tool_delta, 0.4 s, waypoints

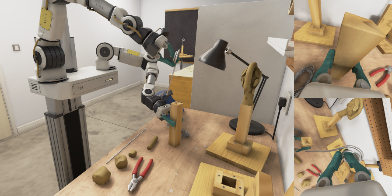R 94 83 637, 76 61 -22, 47 -75 -47, 3. L 127 347 710, 64 34 -69, -74 0 -68, 37. Camera 466, 0 32 95, 100 0 0

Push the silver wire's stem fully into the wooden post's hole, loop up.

R566484501496517464497 L500500500500500500464
